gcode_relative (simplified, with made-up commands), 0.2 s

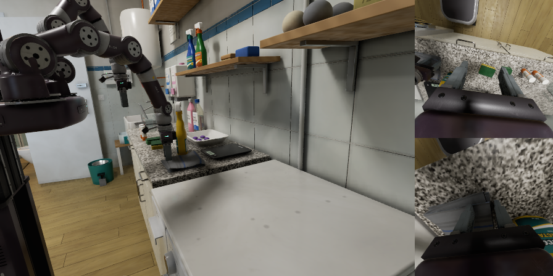R 447 70 44, 0 3 -100, 13 99 3, 46. L 308 333 283, 1 0 -100, 0 100 0, 70. Camera 233 -906 357, 38 89 -24, 91 -41 -6

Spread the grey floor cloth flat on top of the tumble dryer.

T1 G91 G1 X-0.1 Y0.8 Z-1.4
